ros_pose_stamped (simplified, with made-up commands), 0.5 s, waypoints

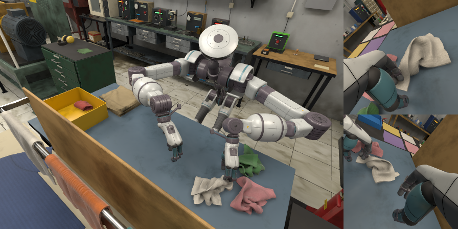R 816 141 135, 1 1 -100, 48 88 1, 40, tips 22 28 153, 30 88 155, 6 88 154. L 677 385 33, 1 1 -100, -77 -64 -2, 40, tips 21 -28 153, 30 -88 154, 6 -88 154. Base. Camera 1312 462 825, -65 -45 -61, -60 80 5
right_pose: {position: {x: 0.8157, y: 0.1414, z: 0.1355}, orientation: {x: 0.246, y: 0.969, z: 0.007, w: 0.002}}
right_gripper: {position: 0.0400}
right_thumb: {thumb_x: 0.0215, thumb_y: 0.0280, thumb_z: 0.1534}
right_index: {index_x: 0.0297, index_y: 0.0881, index_z: 0.1549}
right_middle: {middle_x: 0.0061, middle_y: 0.0885, middle_z: 0.1542}
left_pose: {position: {x: 0.6765, y: 0.3852, z: 0.0332}, orientation: {x: -0.906, y: 0.422, z: -0.001, w: 0.009}}
left_gripper: {position: 0.0400}
left_thumb: {thumb_x: 0.0213, thumb_y: -0.0277, thumb_z: 0.1530}
left_index: {index_x: 0.0298, index_y: -0.0882, index_z: 0.1543}
left_middle: {middle_x: 0.0056, middle_y: -0.0881, middle_z: 0.1542}
base: {forward: 0.0000, left: 0.0000, turn_left: 0.000}

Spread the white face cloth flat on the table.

right_pose: {position: {x: 0.8153, y: 0.1415, z: 0.1353}, orientation: {x: 0.246, y: 0.969, z: 0.007, w: 0.002}}
right_gripper: {position: 0.0401}
right_thumb: {thumb_x: 0.0215, thumb_y: 0.0271, thumb_z: 0.1530}
right_index: {index_x: 0.0297, index_y: 0.0879, index_z: 0.1544}
right_middle: {middle_x: 0.0060, middle_y: 0.0890, middle_z: 0.1542}
left_pose: {position: {x: 0.6793, y: 0.3848, z: 0.0192}, orientation: {x: -0.906, y: 0.423, z: -0.003, w: 0.011}}
left_gripper: {position: 0.0395}
left_thumb: {thumb_x: 0.0206, thumb_y: -0.0270, thumb_z: 0.1531}
left_index: {index_x: 0.0298, index_y: -0.0883, index_z: 0.1543}
left_middle: {middle_x: 0.0056, middle_y: -0.0881, middle_z: 0.1538}
base: {forward: -0.0001, left: -0.0001, turn_left: 0.000}
